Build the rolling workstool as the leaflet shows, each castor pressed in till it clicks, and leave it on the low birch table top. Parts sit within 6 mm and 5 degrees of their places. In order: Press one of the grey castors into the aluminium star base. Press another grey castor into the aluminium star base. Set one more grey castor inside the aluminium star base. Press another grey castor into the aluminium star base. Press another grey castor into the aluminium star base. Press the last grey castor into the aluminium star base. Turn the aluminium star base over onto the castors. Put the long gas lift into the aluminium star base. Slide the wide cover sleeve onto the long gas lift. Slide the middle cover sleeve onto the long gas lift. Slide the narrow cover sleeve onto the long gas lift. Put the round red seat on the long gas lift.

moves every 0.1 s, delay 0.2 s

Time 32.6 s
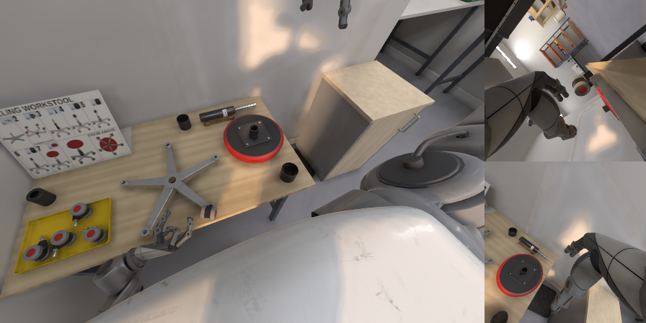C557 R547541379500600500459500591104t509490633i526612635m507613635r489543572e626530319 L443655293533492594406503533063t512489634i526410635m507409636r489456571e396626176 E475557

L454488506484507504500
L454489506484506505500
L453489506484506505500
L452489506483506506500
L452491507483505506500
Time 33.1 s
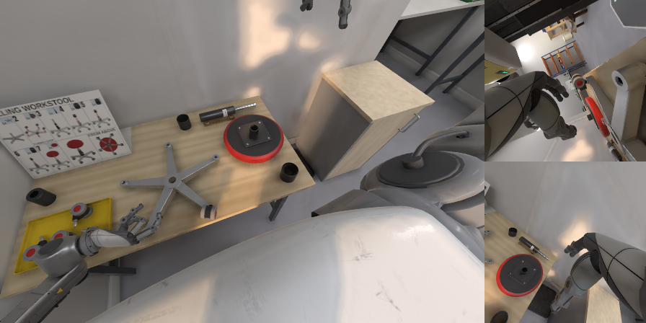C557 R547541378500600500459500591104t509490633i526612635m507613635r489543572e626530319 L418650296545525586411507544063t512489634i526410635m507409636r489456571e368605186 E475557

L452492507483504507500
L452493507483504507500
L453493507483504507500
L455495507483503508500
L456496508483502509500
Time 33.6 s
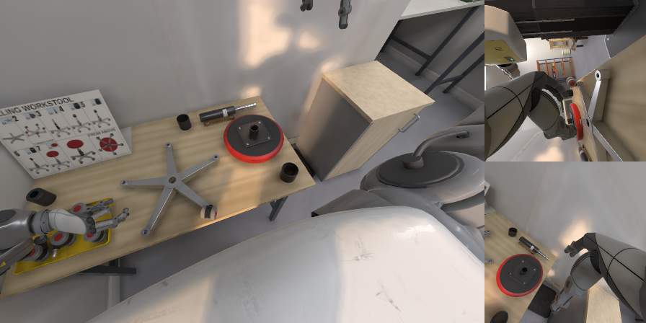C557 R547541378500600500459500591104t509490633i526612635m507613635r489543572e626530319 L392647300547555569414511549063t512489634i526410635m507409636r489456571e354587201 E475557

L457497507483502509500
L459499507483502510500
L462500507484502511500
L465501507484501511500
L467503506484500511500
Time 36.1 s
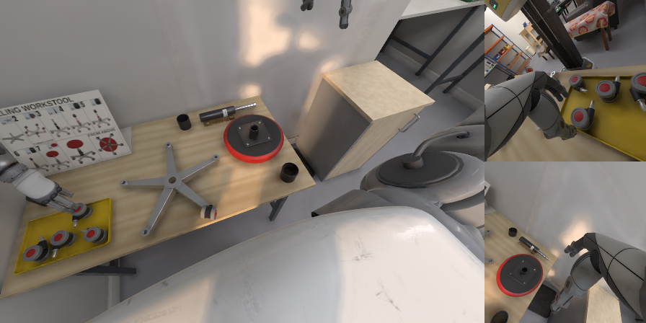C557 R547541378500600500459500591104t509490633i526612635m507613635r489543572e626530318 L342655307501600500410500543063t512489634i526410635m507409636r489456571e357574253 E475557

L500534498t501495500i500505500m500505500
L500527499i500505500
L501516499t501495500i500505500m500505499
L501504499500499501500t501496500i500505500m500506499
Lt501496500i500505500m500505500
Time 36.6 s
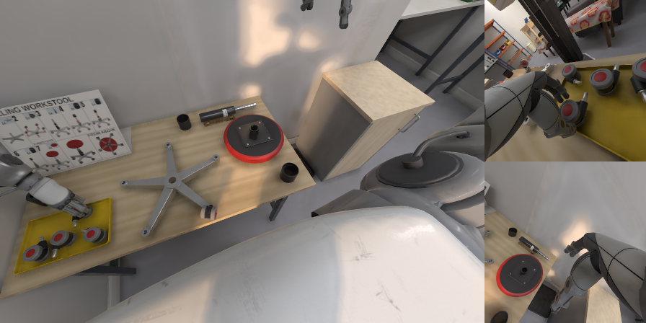C557 R547541378500600500459500591104t509490633i526612635m507613635r489543572e626530318 L342670306500600500408500540055t513485634i526414635m507414636r489456571e363583258 E475557

Lt501496500i500505500m500504500
Lt501496500i500505500m500504500
Lt500501500i499500500m500505500
Lt501491499i499504499m500504499
Lt503468492i498515497m499513496r500500497
Lt506448480i498525493m499522491
Lt507445475i497528491m499526489r500500497
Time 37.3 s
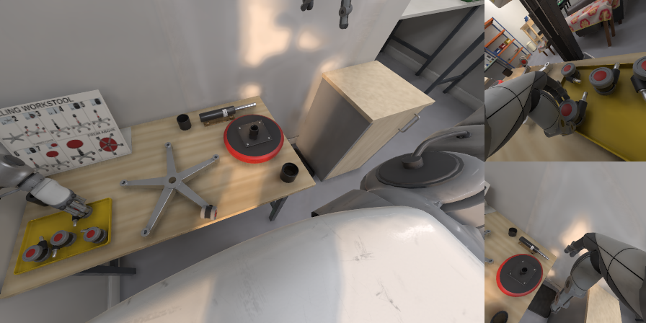C557 R547541378500600500459500591104t509490633i526612635m507613635r489543572e626530318 L341670307499600500408500539045t513482634i525420635m507421635r489456571e364584259 E475557

L502496498t507445474i497531490m499528488r500500497
L505479498t507446474m499529488r500500497
L509460496501501499500t507446474r500500497
L517453492505504498500t507446474r500499497
L524456489509507497500t507445474r500499497
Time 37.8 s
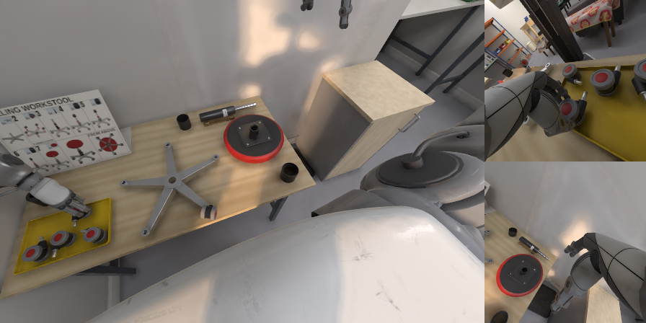C557 R547541378500600500459500591104t509490633i526612635m507613635r489543572e627530318 L342667306499600500408500539040t514478634i527421635m505422635r489456566e361581256 E475557

L524467489512508496500t507445474r500499497e483475464
L523477489514509495500t507445473r500499497
L523483489515509494500t507445473
L524486489516509494500t507445473r500499499
L526488488518508494500t507445474r500499499
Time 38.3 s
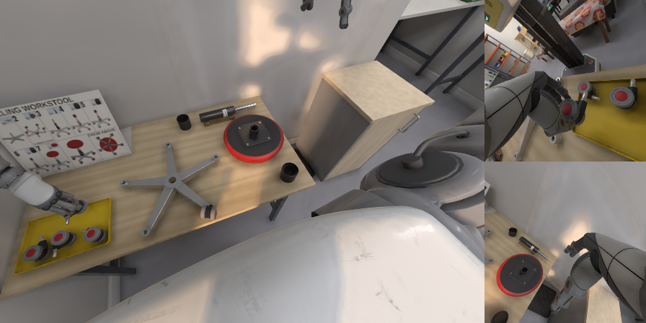C557 R547541378500600500459500591104t509490633i526612635m507613635r489543572e626530318 L354648303505598517414496550040t514478634i528422635m505422635r489455562e349565235 E475557

L527490487518506495500t507445474
L528491487518504496500t507445474
L529493487519504496500t507445474
L530496487520502496500t507445473i495531489
L531498487520501497500t507445473
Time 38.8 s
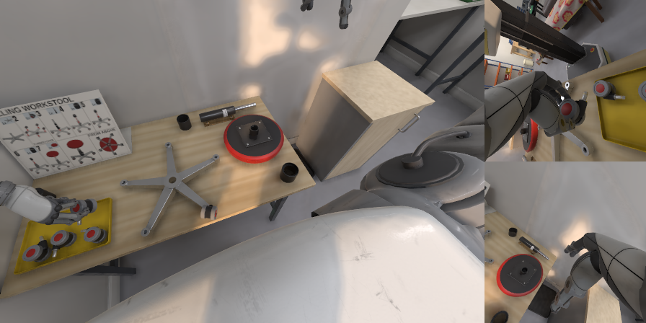C557 R547541378500600500459500591104t509490633i526612635m507613635r489543572e626530319 L368642298516588545420485558040t514478634i528422635m505422635r489454560e346561215 E475557

L532500487520499499500t507445473
L532501487519498499500t507445473
L532503487519497500500t507445473
L532505487519495501500t507445473
L531507487518494503500t507445473
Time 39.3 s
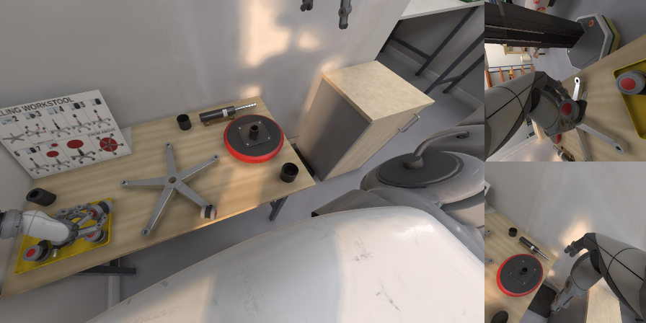C557 R547541378500600500459500591104t509490633i526612635m507613635r489543572e626530319 L385640292519566573419468550040t514478634i528422635m505422635r489454560e348559195 E475557

L531508488518493504500t507445473
L530509489517491504500t507445473
L528510489516490505500t507445473
L527511490515489506500t507445473
L525512491514488507500t507445473
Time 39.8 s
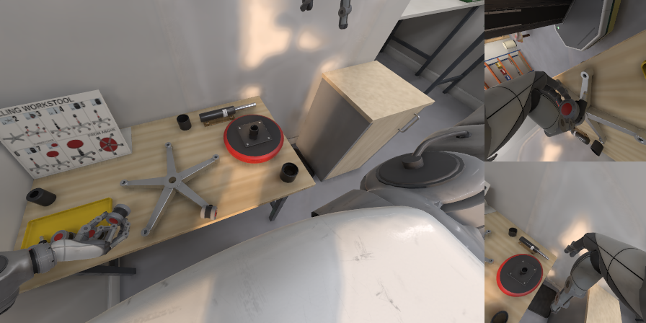C557 R547541378500600500459500591104t509490633i526612635m507613635r489543572e626530319 L401643287506539592417451526040t514478634i528422635m505422635r489454560e354567179 E475557

L523513492512487508500t507445473
L521514493510486508500t507445473i494532489
L518514495509486509500t507445473
L516516495508486509500t507445473m501528488e537543487
L514520496507487508500t507445474i498532489e541543487
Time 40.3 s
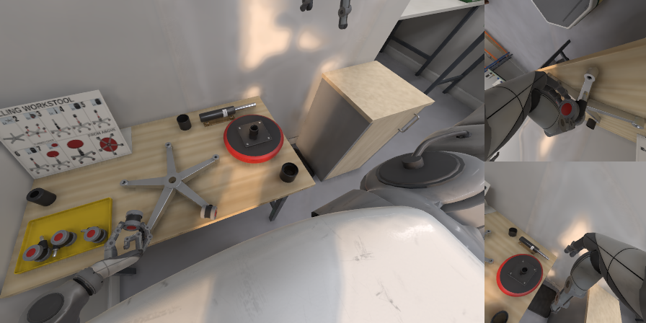C557 R547541379500600500459500591104t509490633i526612635m507613635r489543572e626530319 L412649284480515597422437494040t514478634i526421635m505422635r489454560e367589166 E475557

L511522496505489507500t506445474e539537491
L507515498502493504500t506445473m499528488e524522496
Lt506445473
L500501499500500500500t506445473
Lt506445474
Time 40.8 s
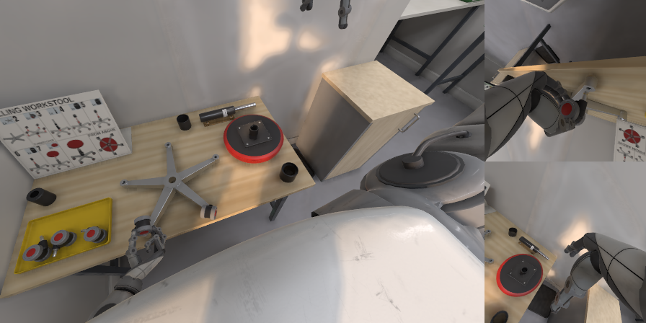C557 R547541379500600500459500591104t509490633i526612635m507613635r489543572e626530320 L418658282459500591436429471041t514478634i526421635m508422635r489454560e386608160 E475557

Lt506445474
Lt506445474
Lt506445473
Lt506445473
Lt506445474
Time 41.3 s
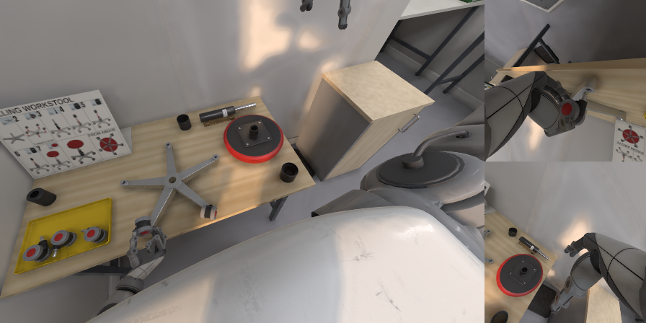C557 R547542379500600500459500591104t509490633i526612635m507613635r489543572e626530319 L418659282459500591436429471041t514478634i526421635m507422635r489454560e386608160 E475557

L499499500t506445474
Lt506445474
Lt506445473
Lt506445473
Lt506445474
L499500499t506445474
L496502499t506445474
L496503500501500500500t506445473
L498504500t506445473
L499505499t506445474
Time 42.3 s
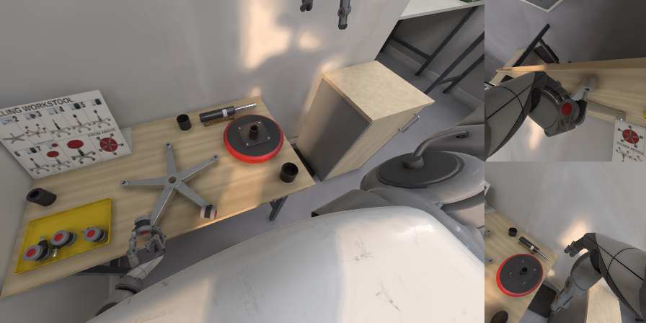C557 R547541379500600500459500591104t509490633i526612635m507613635r489543572e626530319 L417659282459500591436429471041t514478634i526421635m507422635r489454560e386608160 E475557

L500507499t506445474
L500510499t506445474
L500512499t506445473
L500513499t506445473
L499513499t506445474
